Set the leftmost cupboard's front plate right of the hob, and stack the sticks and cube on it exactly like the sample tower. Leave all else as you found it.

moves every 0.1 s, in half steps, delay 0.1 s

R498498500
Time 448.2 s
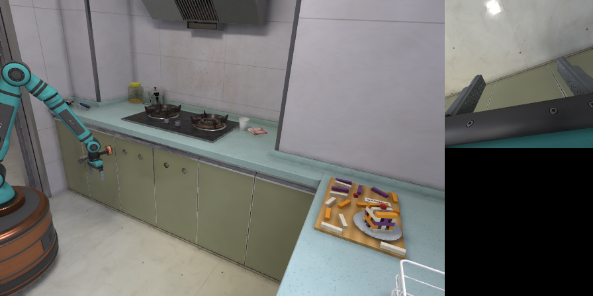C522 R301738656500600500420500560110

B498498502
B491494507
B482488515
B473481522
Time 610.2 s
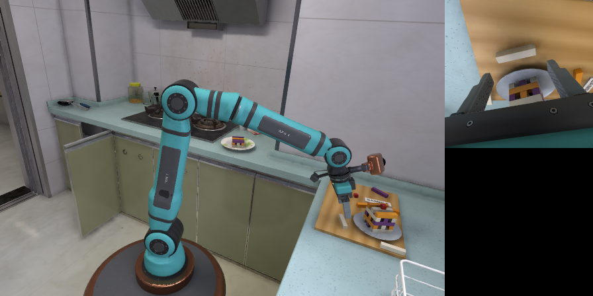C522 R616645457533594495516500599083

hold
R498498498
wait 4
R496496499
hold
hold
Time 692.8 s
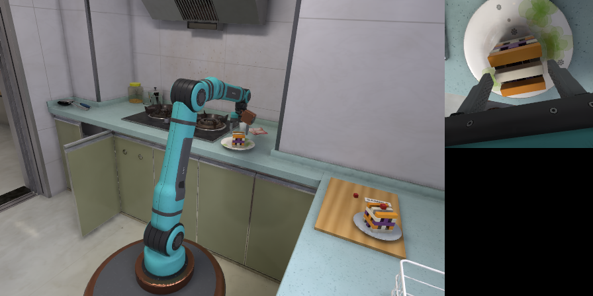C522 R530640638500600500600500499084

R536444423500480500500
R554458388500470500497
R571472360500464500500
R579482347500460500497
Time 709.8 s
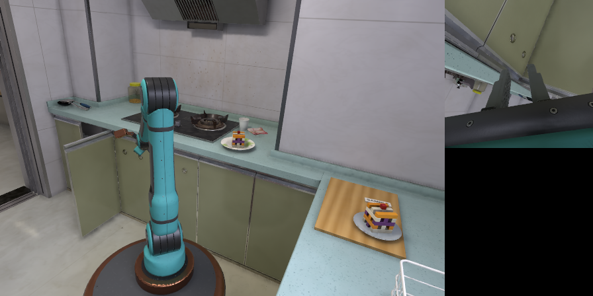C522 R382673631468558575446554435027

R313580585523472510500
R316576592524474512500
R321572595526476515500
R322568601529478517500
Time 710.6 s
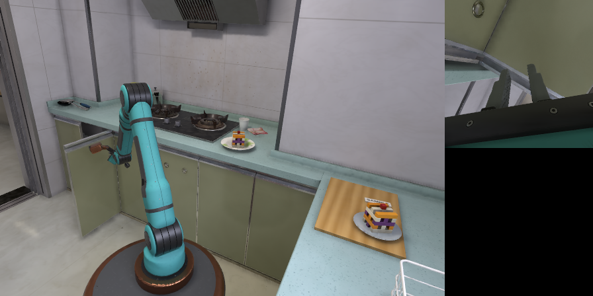C522 R322696663441526576453566441027

R342536615540486525500
R360524602533490522500
R380516585526492517500
R399506566514498511500
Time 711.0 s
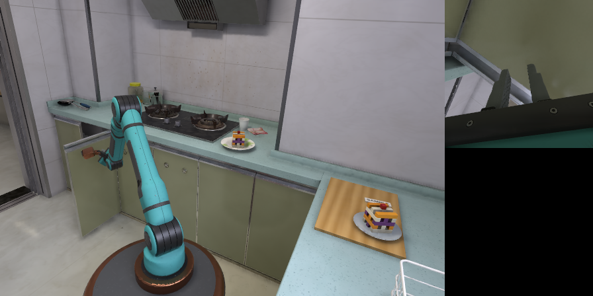C522 R301701678435506575449570450027

R415502554507502505500
R424502550504508503500
R429500546502512500500
R428500554500516500500
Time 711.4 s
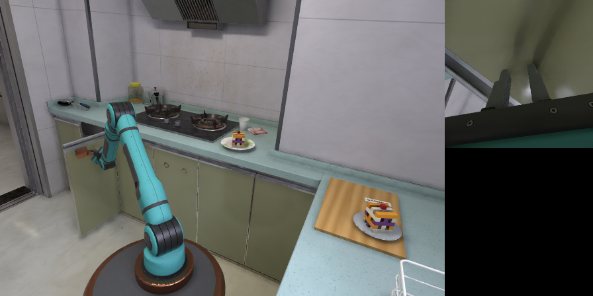C522 R286702687436500577446571455027

R430500561500520500500
R424502562500522500500
R419506559500522500500
R411514547500520500500
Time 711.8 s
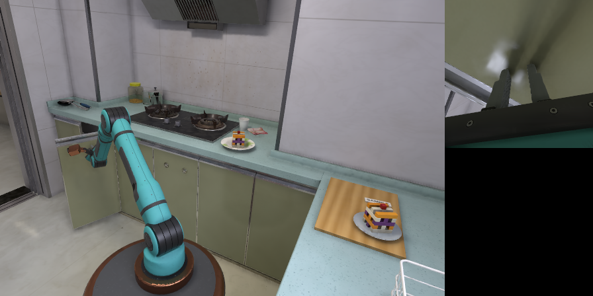C522 R275703698445501584441571461027

R403520534502518500500
R410520539502518500500
R422516553502518500500
R442510579500520502500
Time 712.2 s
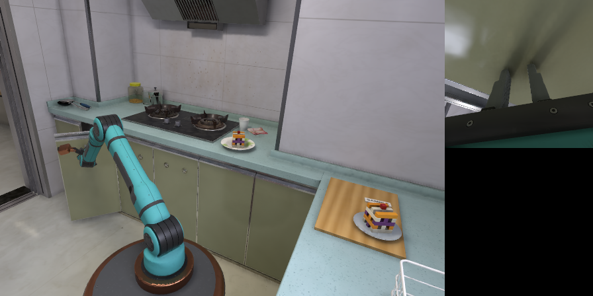C522 R260706705454500589438571468027

R460504599500522500500
R475498609500524500500
R489496612500524500500
R500494606500522500500
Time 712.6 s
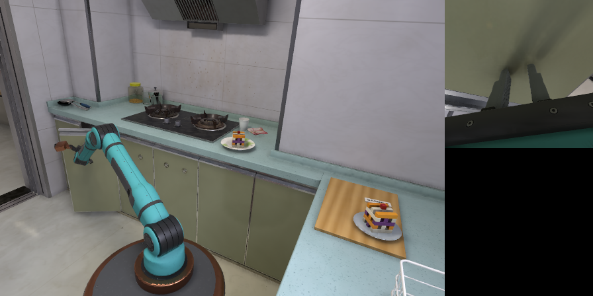C522 R255707721466501594434571476027

R508494595502520500500
R514494582502516500500
R516496570502514500500
R516496558500512500500
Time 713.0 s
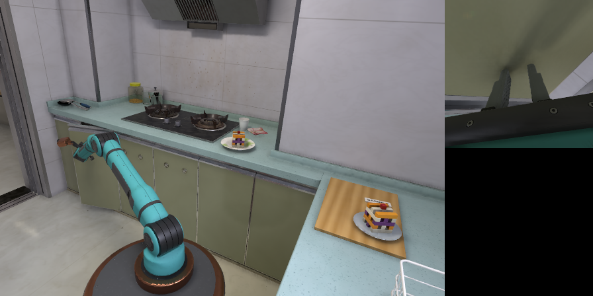C522 R256707734475500597432571482027

R516496547500510500500
R514496537500508500500
R514494527502506500500
R511496506
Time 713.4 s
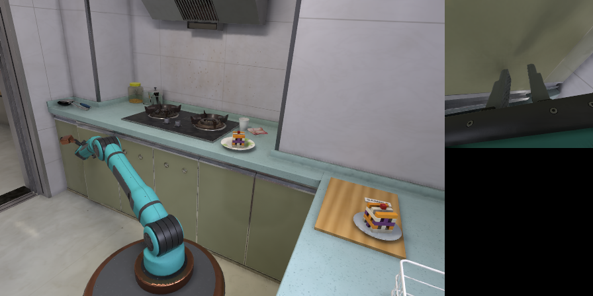C522 R258707742480501598431571485027

R511496484502502500540
R510494453500502500540
R513494425500502500540
R513496401500502500540
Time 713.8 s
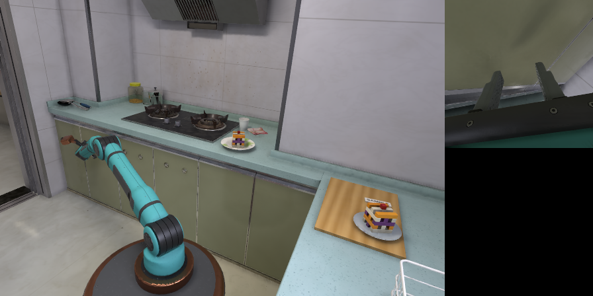C522 R260707739482500598431571487061

R512494382500500500540
R512496372500500500521
R512496370
R510496386
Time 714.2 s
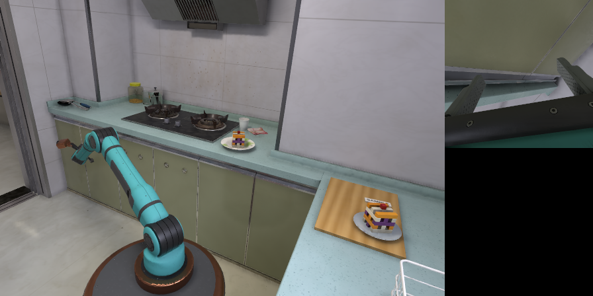C522 R262707719481500598431571487110

R507496412
R505496446
hold
hold
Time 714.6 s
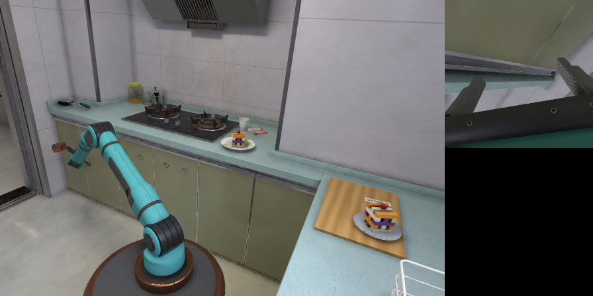C522 R263707708482500598431571487110

hold
R502496498
hold
hold
hold
R502494498
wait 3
